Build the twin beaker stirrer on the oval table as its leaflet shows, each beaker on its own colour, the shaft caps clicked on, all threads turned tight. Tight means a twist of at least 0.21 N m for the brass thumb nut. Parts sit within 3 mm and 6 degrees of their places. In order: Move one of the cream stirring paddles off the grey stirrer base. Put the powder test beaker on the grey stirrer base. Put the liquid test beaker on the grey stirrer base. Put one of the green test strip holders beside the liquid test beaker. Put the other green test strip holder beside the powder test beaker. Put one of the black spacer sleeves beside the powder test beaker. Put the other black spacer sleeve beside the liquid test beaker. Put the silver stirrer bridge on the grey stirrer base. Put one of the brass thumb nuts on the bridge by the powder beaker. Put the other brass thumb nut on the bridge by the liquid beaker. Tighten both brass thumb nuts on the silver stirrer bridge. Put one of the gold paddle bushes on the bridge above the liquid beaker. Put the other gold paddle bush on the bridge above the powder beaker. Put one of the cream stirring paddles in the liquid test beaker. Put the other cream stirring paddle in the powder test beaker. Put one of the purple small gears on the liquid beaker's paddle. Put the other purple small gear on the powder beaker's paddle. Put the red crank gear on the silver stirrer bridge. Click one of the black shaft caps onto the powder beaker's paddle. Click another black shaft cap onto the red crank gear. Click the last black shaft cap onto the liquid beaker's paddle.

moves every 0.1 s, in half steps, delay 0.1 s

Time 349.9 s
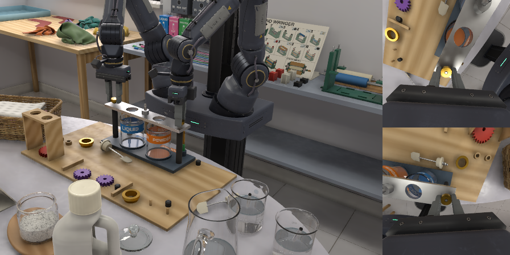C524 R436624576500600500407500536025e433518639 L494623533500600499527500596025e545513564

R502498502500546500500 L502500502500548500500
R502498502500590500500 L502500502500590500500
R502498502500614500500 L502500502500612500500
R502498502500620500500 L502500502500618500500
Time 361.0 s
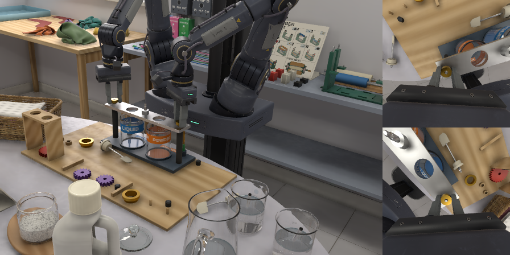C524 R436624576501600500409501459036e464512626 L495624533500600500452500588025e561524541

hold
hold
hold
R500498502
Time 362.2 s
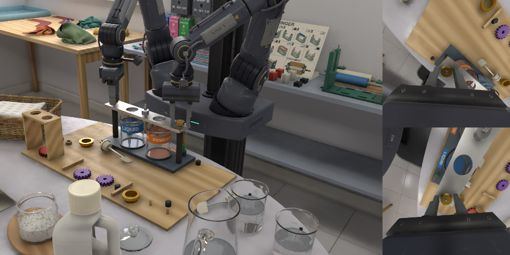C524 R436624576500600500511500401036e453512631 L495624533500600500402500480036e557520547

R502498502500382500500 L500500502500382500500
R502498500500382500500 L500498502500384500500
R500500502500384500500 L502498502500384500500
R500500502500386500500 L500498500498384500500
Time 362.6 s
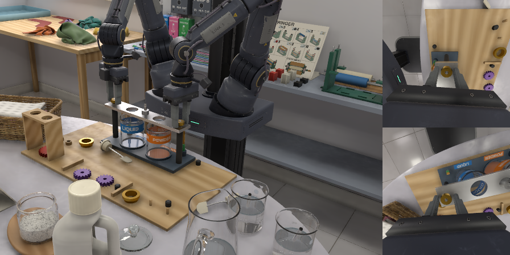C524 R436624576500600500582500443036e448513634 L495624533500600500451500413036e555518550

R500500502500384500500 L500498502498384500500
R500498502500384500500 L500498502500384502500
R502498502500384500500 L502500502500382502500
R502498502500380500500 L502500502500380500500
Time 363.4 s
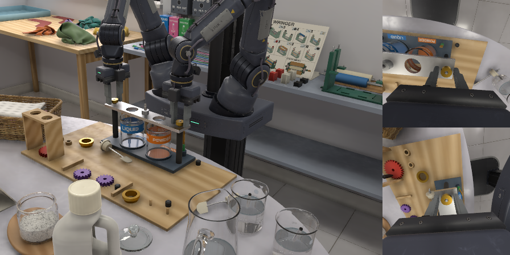C524 R436624576500600500548500588036e439516637 L495624533500600500592499461036e550515556

R500498502498382500500e488504505 L500500502500382500500
R500500502500382500500 L500500502498382500500
R502500500500382500500 L500498502498384502500
R502500500500382500500 L502498502500384502500
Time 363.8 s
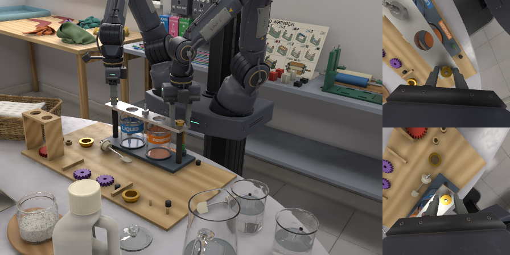C524 R436624576500600500464500593036e436517638 L494624533500600499590500544036e547514560

R500498502500384500500 L502498502500384500500
R500498502500382500500 L502500502500382500500
R500498502500408500464 L500500502500408500464
R502498502500454500500 L502498500500454500500
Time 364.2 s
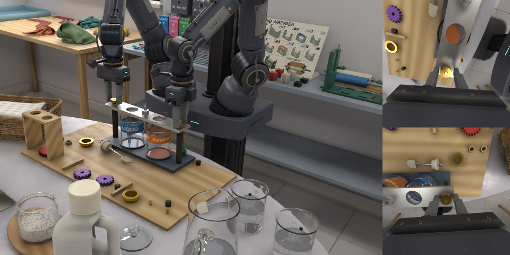C524 R436624576500600500409500541036e433518639 L495624533500600500533500594036e544513563

hold
hold
hold
hold
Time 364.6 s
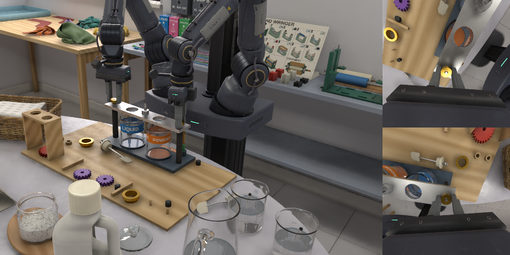C524 R436624576500600500407500536025e433518639 L495624533500600500528500596025e544513564

R500500502500526500500 L500500502500526500500
R500500502500570500500 L502500502500570500500
R500500502500604500500 L502500502500604500500
R500500502500618500500 L502500502500616500500
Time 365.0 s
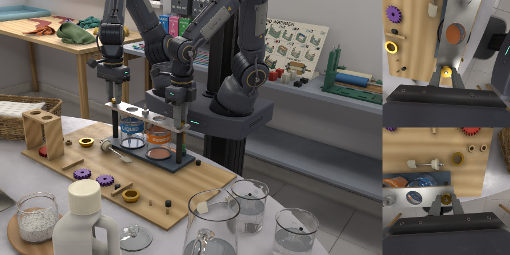C524 R436624576500600500430500571025e434518638 L495624533500600500565500576025e546513562

R500500502500618500500 L502500502500616500500
R500500502500618500500 L502500502500618500500
R500500502500620500500 L502500502500620500500
R500500502500616500500 L502500502500616500500
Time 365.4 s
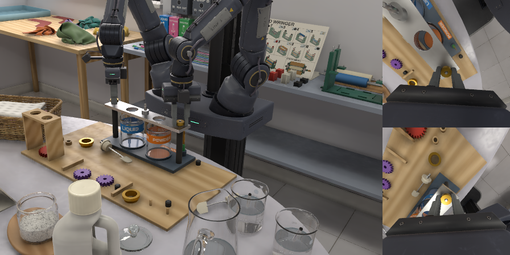C524 R436624576500600500507500600025e438516637 L495624533500600500600500502025e549514558

R500500502500618500500 L502500502500618500500
R500500502502616500500 L502500502500616500500
R500500502502618500500e523494488 L502500502500618500500
R500500502500616500500 L502500502500616498500
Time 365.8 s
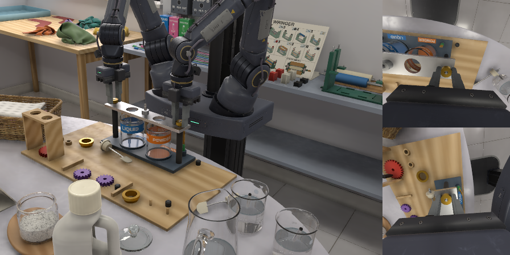C524 R436624576500600500579500561025e442515636 L495624533500600500568500426025e551516555

R500500502500618500500 L502500502500618498500
R500500502502620500500 L502500502500620498500
R500500502502618500500 L502500502500618500500
R500500502500618500500 L502500502500618500500
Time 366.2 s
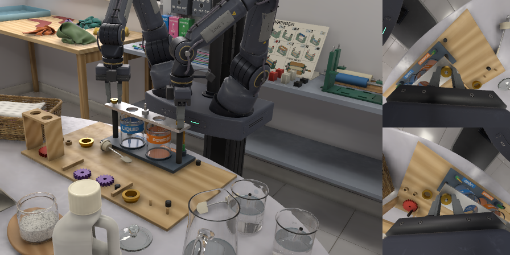C524 R436624576500600500598500482025e446514634 L495624533500600500491500400025e554517552

R500500502500620500500 L502500502500618498500
R500500502500618500500 L502500502500618498500
R500500502500618500500 L502500502500620500500
R500500502500618500500 L502500502500618500500
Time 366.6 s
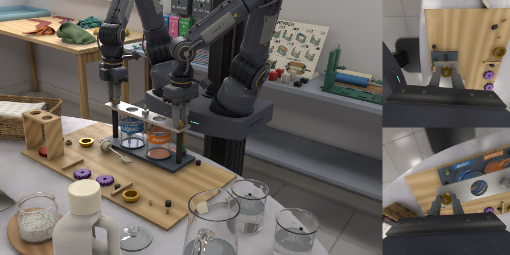C524 R436624576500600500551500414025e450513633 L495624533500600500419500441025e556519549

R500500502502618500500 L502500502500618500500
R500500502502618500500e535496480 L502500502500618500500
R500500502500618500500 L502500502500618498500
R500500502500620502500 L502500502500620498500
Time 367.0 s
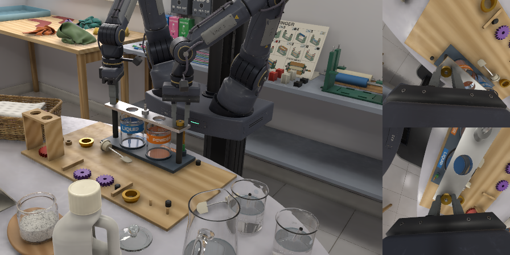C524 R436624576501600500480500402025e454512631 L495624533500600500401500510025e557520546

R500500502502620500500 L502500502500620500500
R500500502500616500500 L502500502500616500500
R500500502500594500500 L502500502500594500500e512516477
R500500502500546502500 L502500502500548500500
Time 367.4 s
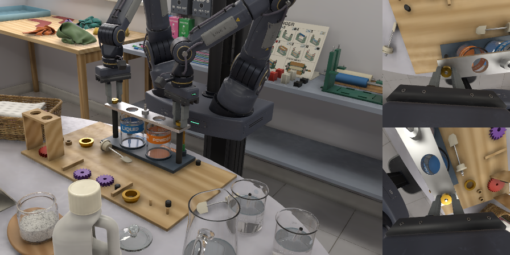C524 R436624576501600500411500454025e464512626 L495624533500600500446500584025e560523542

hold
hold
R500500502500500500511 L500500502500498500511
hold
hold
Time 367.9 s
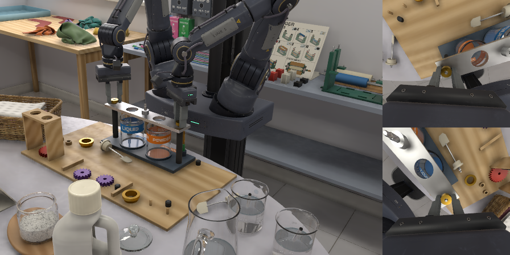C524 R436624576500600500408500460025e464512626 L495624533500600500452500588025e561524541

hold
hold
L500498502
R500498502500492500500 L500498502500492500500
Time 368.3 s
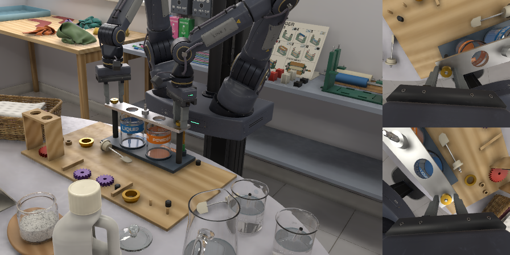C524 R436624576500600500408500460036e464512626 L495624533500600500451500587036e561524541

R500498502500452500500 L500498502500454500500
R500498502500410500500 L500498502500410500500
R500498502500388500500 L500498502498386500500
R500498502500382500500 L500498502500380500500
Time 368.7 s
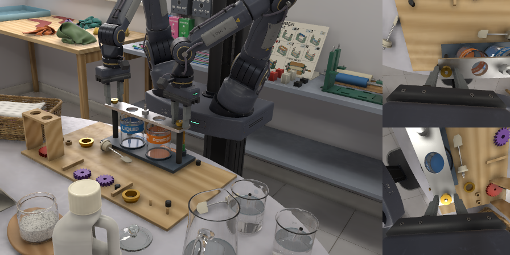C524 R436624576500600500434500425036e461512627 L495624533500600500419500559036e560523542

R502498500498384500500 L500498502500384500500
R502500500498382500500 L502498502500382500500
R500500502500384500500 L502500502500384500500
R500500502500384500500 L500500502500384500500
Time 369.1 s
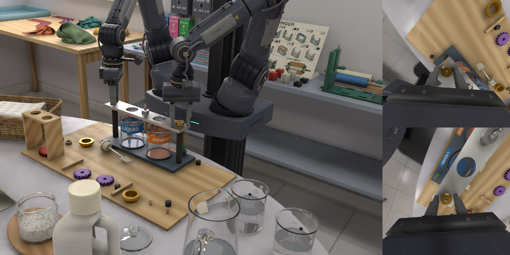C524 R436624576500600500521500402036e452512631 L495624533500600500405500470036e557520547

R500498502500380500500 L500498500500382500500
R500498502500382500500 L500498502498382500500
R502498502500382500500 L502498502498380500500
R502500502500384500500 L500500502500382500500
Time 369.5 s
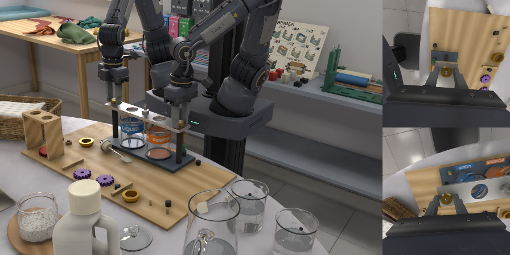C524 R436624576500600500587500451036e447513634 L495624533500600499460499409036e554518550

R500500502500382500500 L500498500500382500500
R500498502500380500500 L500498502500382500500
R500498502500380500500 L502498502500382500500
R502498502498382500500 L502500502500382502500
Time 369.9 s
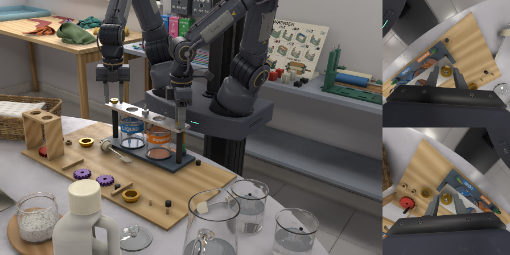C524 R436624576500600500594500534036e443515635 L495624533501600500542500409036e552516553

R502500500500384500500 L500500502500382502500
R500500502500384500500 L500498502500384500500
R500500502500382500500 L502498502500382500500
R500498502500382500500 L502498500500382500500
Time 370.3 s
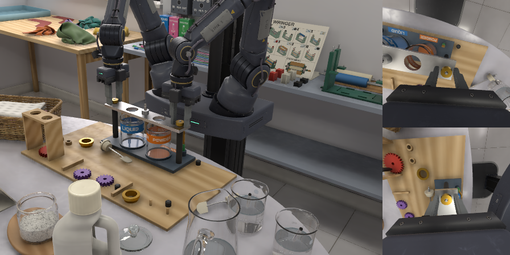C524 R436624576500600500547500588036e440516636 L495624533500600500592500461036e550515556

R502498502500384500500e488504503 L502500502500384500500
R502498500500384500500 L500500502500384500500
R502500502500380500500 L500500502498380500500
R500500502500382500500 L500498502498382500500
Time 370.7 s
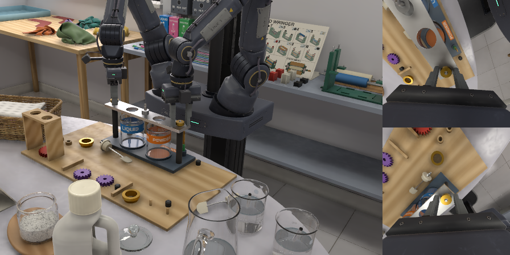C524 R436624576500600500455500589036e436517638 L495624533500600500585500553036e547514560

R500498502500384498500 L502498502500384500500
R500498500498392498464 L502498500500392502464
R502498500498428500500 L502500500500428500500
hold
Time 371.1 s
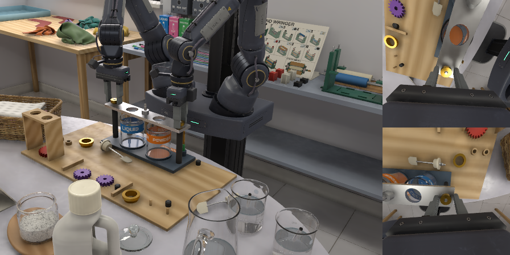C524 R436624576500600500408500538036e432519639 L495624533500600500529500596030e544513563

L500498502500496500500
hold
hold
R500500502500508500500 L502498502500508500500
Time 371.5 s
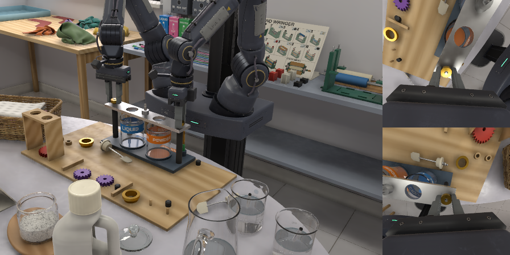C524 R436624576500600500407500536025e432519639 L495624533500600500527500596025e544513563

R500500502500550500500 L502498502500550500500
R500500502500594500500 L502498502500596500500
R500500502500620500500 L502498502500620500500
R500500502500624500500 L502498502500624500500
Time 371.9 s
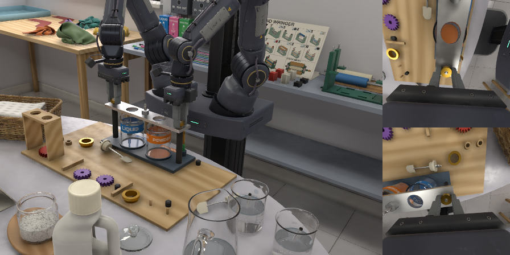C524 R436624576500600500439500579025e435518638 L495624533500600500574500567025e546513561

R500500502500626500500 L502498502500626500500
R500500502500626500500 L502498502500624500500
R500500502500622500500 L502498502500622500500
R500500502500624500500 L502498502500624500500
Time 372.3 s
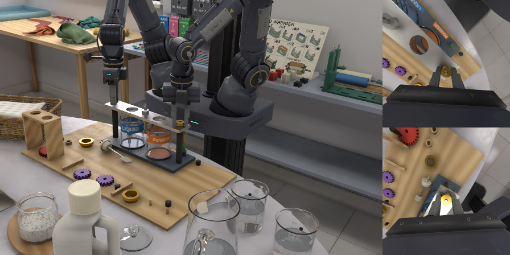C524 R436624576500600500525500597025e438516637 L495624533500600500599500484025e549515557

R500500502500622500500 L502498502500622498500
R500500502500624500500e523494488 L502498502500624498500
R500500502500626500500 L502498502500626498500
R500500502500624500500 L502498502500622498500
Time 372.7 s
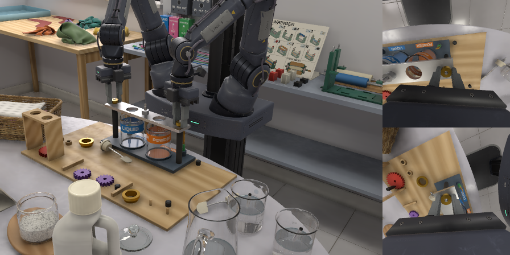C524 R436624576500600500591500542025e443515636 L495624533500600500550500414025e552516554

R500500502500626500500 L502498502500624498500
R500500502500624500500 L502498502500624498500
R500500502500624500500 L502498502500626498500
R500500502500618500500 L502498502500618498500
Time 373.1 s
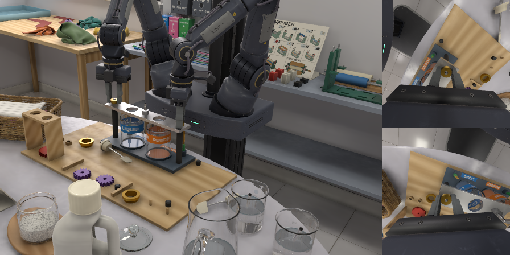C524 R436624576500600500590500457025e447513634 L495624533500600500465500406025e554518551

R500500502500576500500 L502498502500576500500
R500500502500530500500 L502498502500530500500
hold
hold
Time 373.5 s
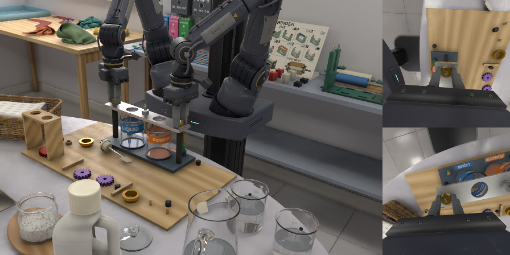C524 R436624576500600500571500429025e448513633 L495624533500600500436500423026e555518549

R500500502500502500511 L500498502500502500510
hold
hold
hold
hold
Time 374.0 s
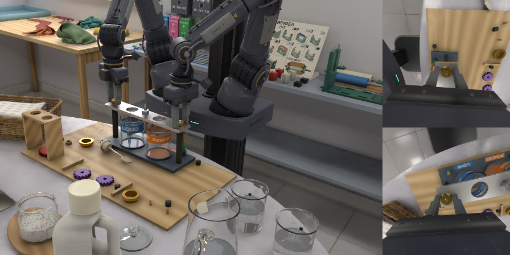C524 R436624576500600500570500429036e448513633 L495624533500600500436500423036e555518549

hold
R500494500500500500503 L502496502
R492476497500496500500 L504478502500492500500
R477458490500488500513 L506460500500480500500
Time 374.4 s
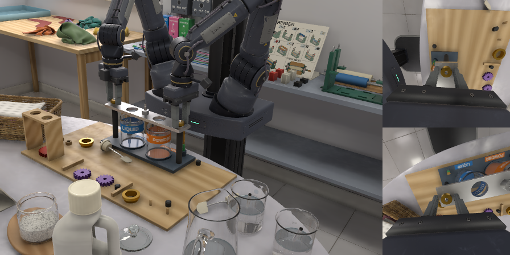C524 R435623576500600500571500430039e448513634 L495623533500600500437500422036e556518550

R442462472498470500500 L510458495500458500500
R411488458500454500507 L515468491500436500500
R415544460500458500500 L517478487500426500500
R440592470500468500503 L517478487500424500500
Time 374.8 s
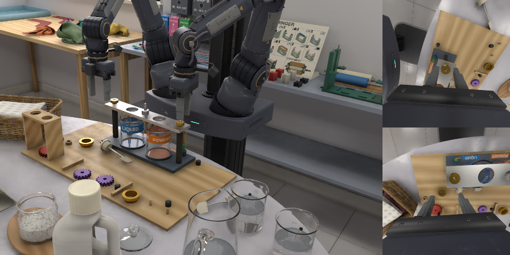C524 R421621568500600500587500450059e443516628 L497616531500600500472500404036e560516555

R461620481500478500500 L519476489500420500500
R471622486498484500500 L519476489500422500500
R479608491498488500500 L519476489500422500500
R486580495498492502500 L519476489500422500500
